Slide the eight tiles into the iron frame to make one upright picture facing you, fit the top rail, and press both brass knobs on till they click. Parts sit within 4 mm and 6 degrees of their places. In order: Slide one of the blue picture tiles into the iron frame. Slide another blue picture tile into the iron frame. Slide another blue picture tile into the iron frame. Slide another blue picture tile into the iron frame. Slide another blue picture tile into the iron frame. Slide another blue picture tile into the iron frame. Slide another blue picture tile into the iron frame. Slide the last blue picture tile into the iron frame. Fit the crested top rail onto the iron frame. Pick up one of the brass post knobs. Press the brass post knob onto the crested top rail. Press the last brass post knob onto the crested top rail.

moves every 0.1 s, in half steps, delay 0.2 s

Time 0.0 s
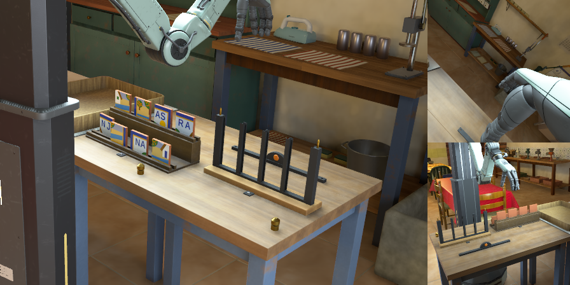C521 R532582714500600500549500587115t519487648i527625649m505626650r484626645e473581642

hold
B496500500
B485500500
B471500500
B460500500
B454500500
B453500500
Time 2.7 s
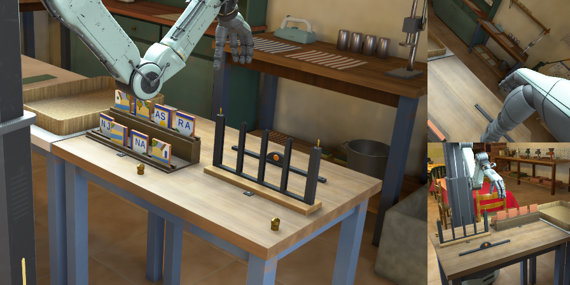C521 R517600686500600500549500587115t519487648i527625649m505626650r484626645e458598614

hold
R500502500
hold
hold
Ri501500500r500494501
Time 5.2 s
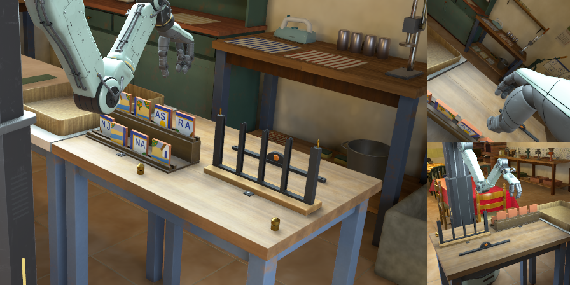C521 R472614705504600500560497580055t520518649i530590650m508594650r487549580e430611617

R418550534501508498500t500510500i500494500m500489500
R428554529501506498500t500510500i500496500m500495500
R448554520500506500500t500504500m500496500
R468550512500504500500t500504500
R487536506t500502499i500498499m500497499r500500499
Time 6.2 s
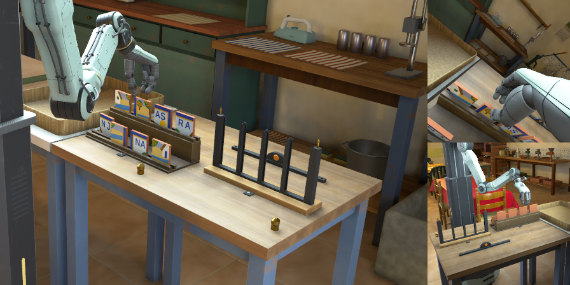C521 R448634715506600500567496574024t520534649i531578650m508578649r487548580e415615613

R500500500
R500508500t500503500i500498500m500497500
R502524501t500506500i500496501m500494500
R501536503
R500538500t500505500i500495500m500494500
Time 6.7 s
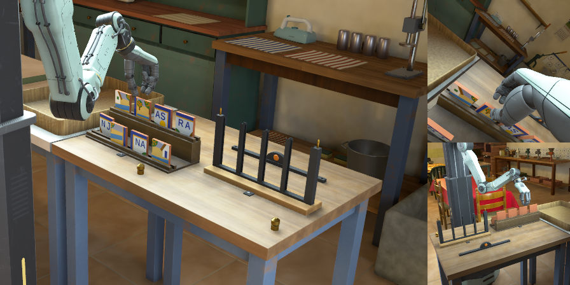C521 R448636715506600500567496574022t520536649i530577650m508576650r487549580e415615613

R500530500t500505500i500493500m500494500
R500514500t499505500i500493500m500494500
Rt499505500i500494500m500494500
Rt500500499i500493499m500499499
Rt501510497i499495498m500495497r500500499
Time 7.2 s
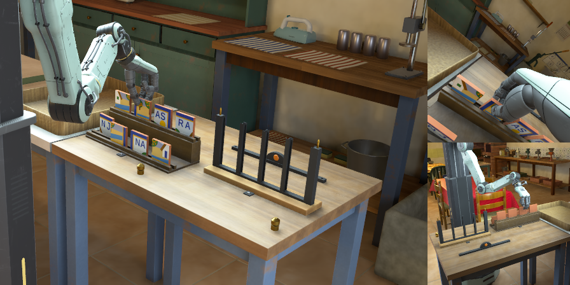C521 R448643715506600500567496574006t520542649i531568651m508568651r487549580e414616610

Rt502521492i498491496m499491495r500500496
Rt503531487i497488494m499487493
Rt503529488r500500496
R500500500i497487495r500500497
R500492500t503527489r500500497
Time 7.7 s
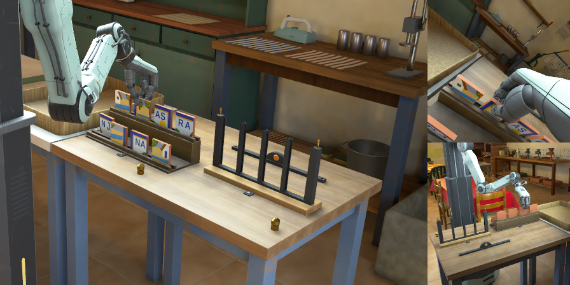C521 R448643715506600500567496574003t520544648i531566650m508567650r487549576e414616610

R500470500r500500497
R500442500i498486494r500501497
R500418500
R503410499r500501497
R512418491
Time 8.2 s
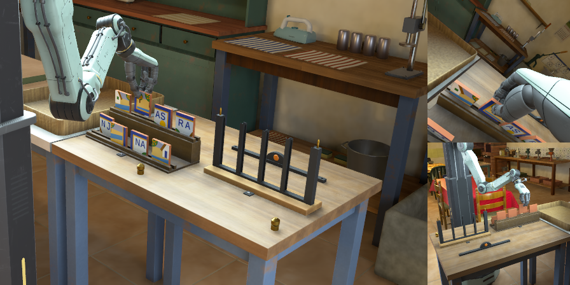C521 R448634715506600500567496574003t520544648i531566650m509567650r487549571e415615612

R524430481r500501497
R544436465
R561444449
R570454440
R575462438
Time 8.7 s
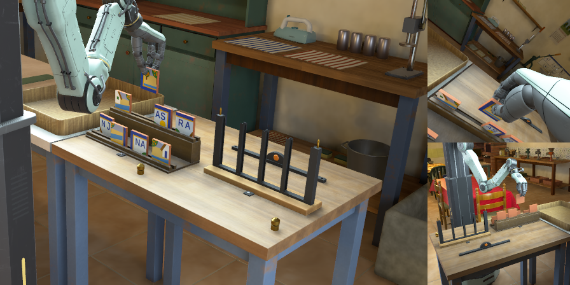C521 R455614709506600500567495574003t520544648i531566650m509567650r487551568e418612619

R578468436
R578474436
R578478436
R579482435
R579484435
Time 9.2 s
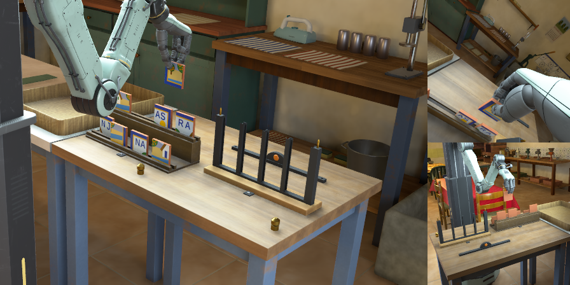C521 R476605692506600500567496574003t520544648i531566650m509567650r487551568e429612615

R579490435
R579494433
R579498433
R580502435t504528489r499501500
R578510436
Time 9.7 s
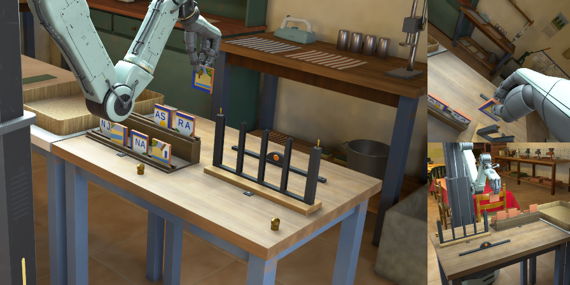C521 R498602673506600500567496574003t520544648i531566650m509567650r487551568e440612608

R572520441
R561528449
R543536464
R524538479
R510532491
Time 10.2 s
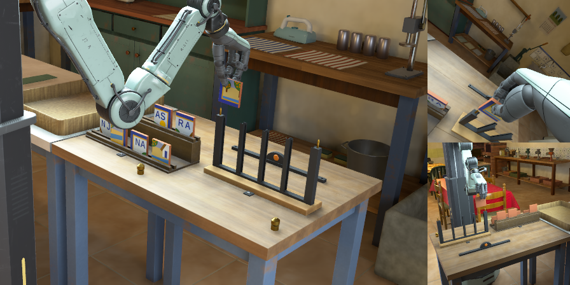C521 R518607657506600500567496574003t520544648i531566650m509567650r486552568e448612598

R501520498
R498508499
hold
hold
hold
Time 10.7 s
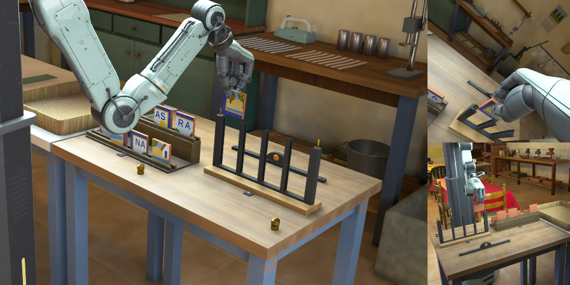C521 R520614655506600500567496574003t520544648i531566650m509567650r486552568e446614594

R499504502499500497500
R497512501498500495500
R498518499499502496500
R498524499
R498542499
R500560500
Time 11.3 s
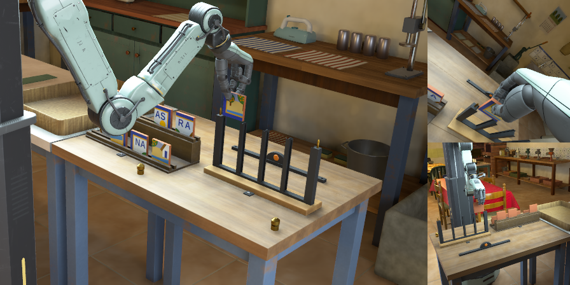C521 R520617655509600499568495573003t520544648i531566650m509567650r486552568e442616593

R500574500
R500582500
R499586497
R499586497
R500578500
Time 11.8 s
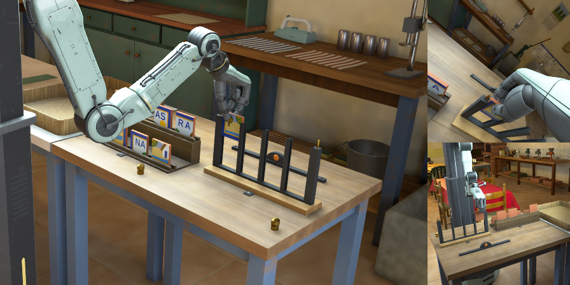C521 R520634655509600499568495573003t520544648i531566650m509567650r486552568e435619588

R500566500
R498546499
R498528499t504521492i497490496m498490495
R500514500t501507498i499497499m499496499
Rt500499500i501500500m501500500
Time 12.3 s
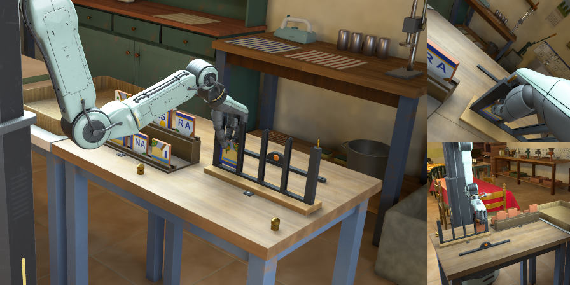C521 R520654655509600499568495573003t520544648i531566650m509567650r486552568e429622584

Ri501500500m501501500
Ri500501500
Rt500500499m500501500
Rt500498500i499503500m500503500
Rt500494499i500508499m500508499r500499503
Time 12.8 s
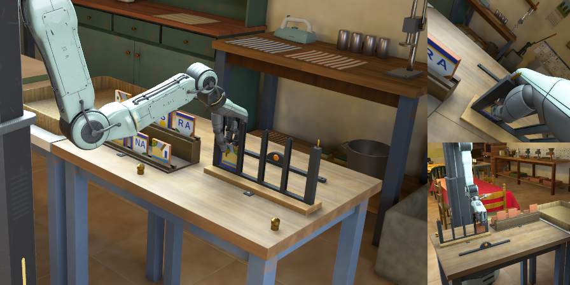C521 R520655655509600499568494573007t520542649i532568650m509568650r486552568e429622584

Rt500491500i500510499m499510499r500499506
Rt500494500i500507500m499507500r500499506
Rr500499507
Rr501499505
Rt500501500m500499500r501498505
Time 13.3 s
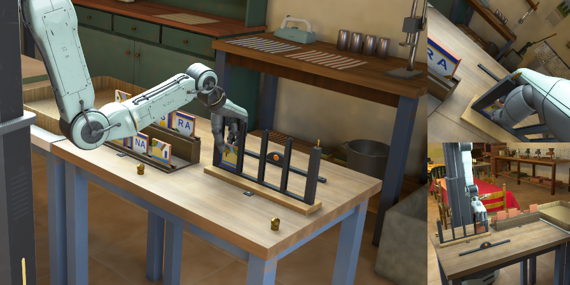C521 R520655655509600499568494573025t520534648i531577650m508578650r486550574e429622584

hold
hold
R500476500
R500450500
R500426500
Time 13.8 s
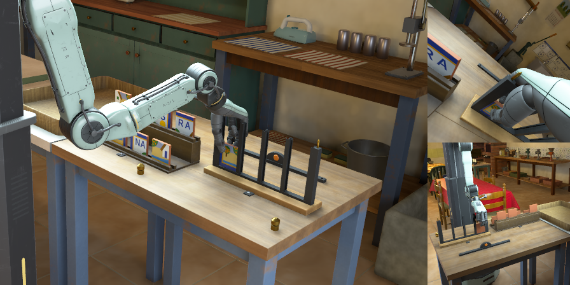C521 R520653655509600499568494573024t520535648i531578650m508577650r487548579e429622584

R500408500
R499402502
R497406501
R487420502
R473436505
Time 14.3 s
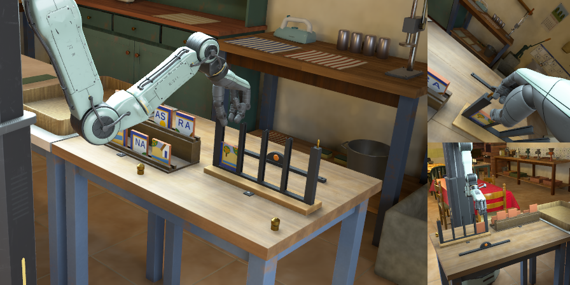C521 R519629655509600499568494573024t520535648i531577650m508577650r487548579e436619589

R450458510499498502500
R430476513
R414500514499500502500
R405518515
R405534515
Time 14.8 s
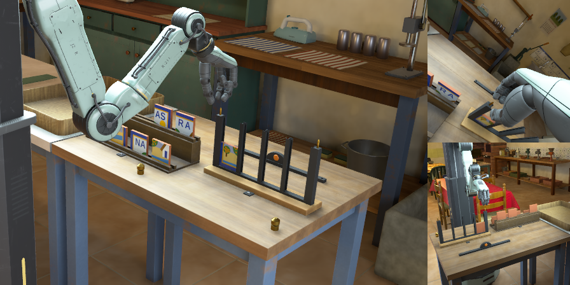C521 R507619658509600500567494574024t520535648i531577650m508577650r487548579e435619591

R409544516501500503500
R414552516
R419560513
R426568512
R437574509501498503500
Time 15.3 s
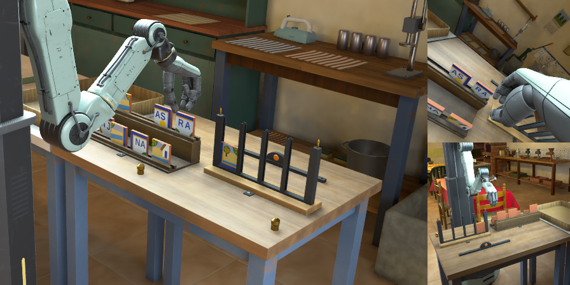C521 R481630662508600500568495573024t520535648i531577650m508577650r487548579e418624582

R457568508
R473558503501500503500
R489544502
R496528501
R498512499
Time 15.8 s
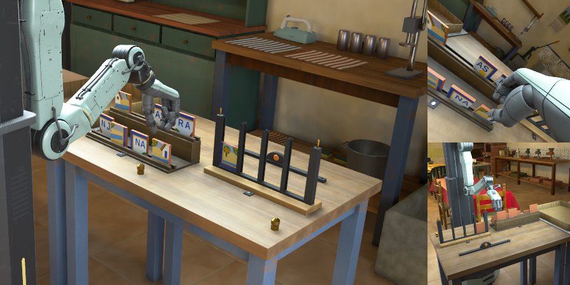C521 R468648664507600500567495574024t520535648i531577650m508577650r487548579e408625570

R500504500
hold
hold
R500518500i499498500m500499500
R500534500t500504500i499495500m500495500
R500538500
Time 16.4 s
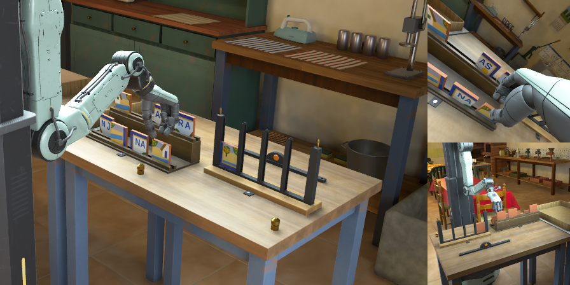C521 R468651664507600500567495574024t520535648i531577650m508577650r487548579e407625568

R500534500i500495500m500495500
R500520500t499503500i500495500m500495500
Rt499503500i500495500m500495500
Rt500503500i500495500m500495500
Rt500504500i500495500m500495500
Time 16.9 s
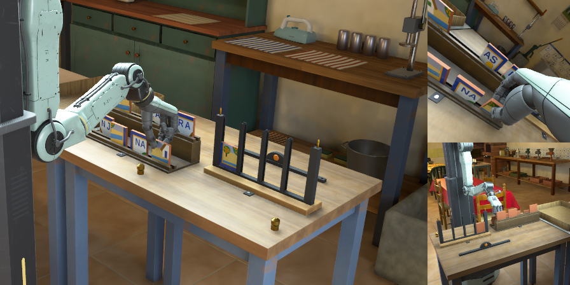C521 R468660664506600500567496574013t520539648i530571650m508571650r487548579e406625566

Rt500504500i500495500m500495500
Rt500504499i500498499m500498499
Rt502515495i499494497m499494496r500501497
Rt503525490i498490495m499490494r500500496
R500496500t503527489i497487494m499488493
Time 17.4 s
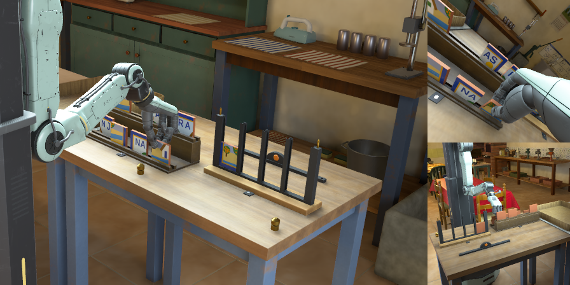C521 R468659664507600500567495574006t519541649i531565651m508566651r487548579e406625566

R503476499i497486495m499487494r500500497
R508452496m499487493r500500497
R526430492r500500497
R548418485r500500497
R564416480r500501497
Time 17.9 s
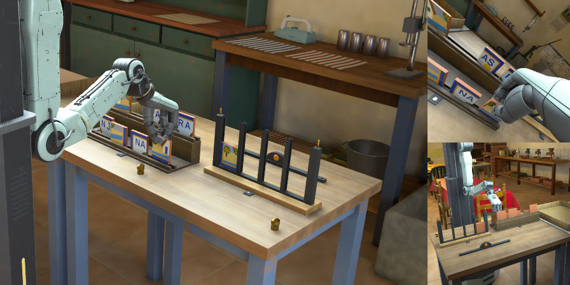C521 R469652664507600501567495574003t520543648i531565650m509566650r487549574e407625569

R572422477
R579428475r500501497
R582432474
R584434473
R585438471r499502499
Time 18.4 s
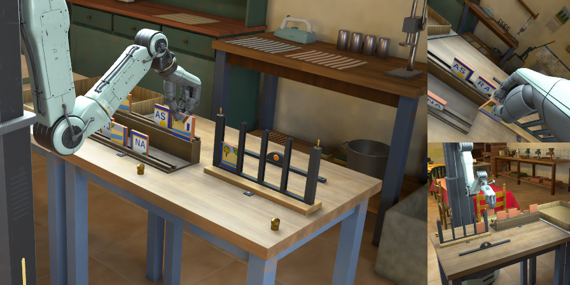C521 R486633658506600501567495574003t520543648i531565650m509566650r487550570e417624579

R587440471
R589444472
R591448471
R592454469
R587466471
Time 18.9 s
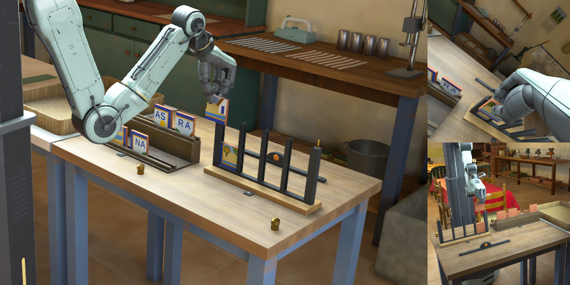C521 R513615649506600501567495574003t520543648i531565650m509566650r486552568e442617590

R577480474
R558498480
R536514487
R517522495
R504520499
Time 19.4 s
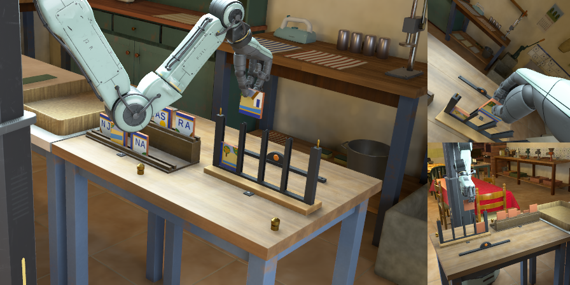C521 R533610642506600500567496574003t520543648i531565650m509566650r486552568e455611591

R500512500
hold
hold
hold
R498506499501502498500
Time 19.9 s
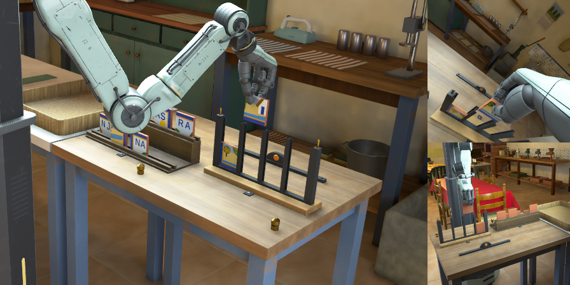C521 R535613642507600500567495574003t520543648i531565650m509566650r486552568e453612590

R498514499503502497500t504526490i496486494
R498518499503502497500
R501524498
R500542500
R500560500
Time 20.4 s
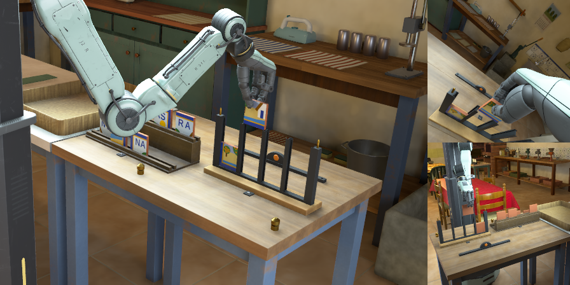C521 R535617642508600502568493573003t520543648i530565650m509566650r486552568e451614589

R500574500
R498582499
R498586499
R500584500
R500576500
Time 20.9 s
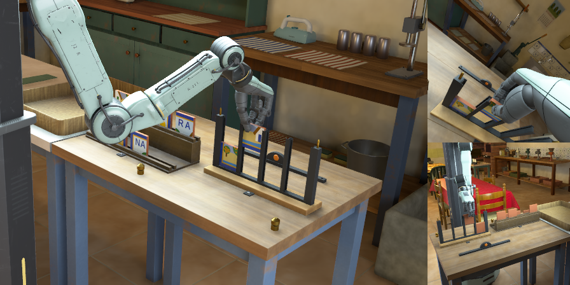C521 R535636642508600502568493573003t520543648i530565650m509566650r486552568e443617585

R498566499
R498548499
R498530499t503520493i498489496m498490495
R500514500t501507498i499496499m499497499
R500504500500500500500t500499500i500501500m501500500
